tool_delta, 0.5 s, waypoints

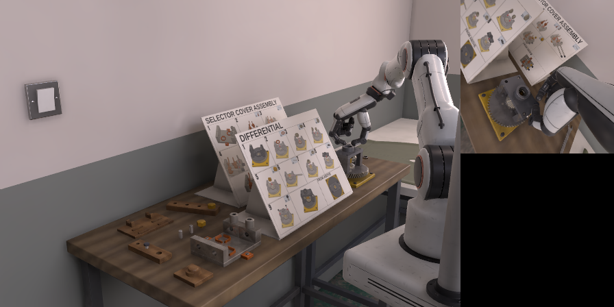R 418 495 1682, 0 100 0, -99 0 17, 4, tips 25 48 155, 26 84 157, 9 63 99, -14 59 89, -31 57 80. Base. Camera 1457, 0 29 96, 100 2 0

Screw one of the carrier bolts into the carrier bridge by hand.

R500500499500500499496t487507499i511493499m500500498l500500500 B500500500
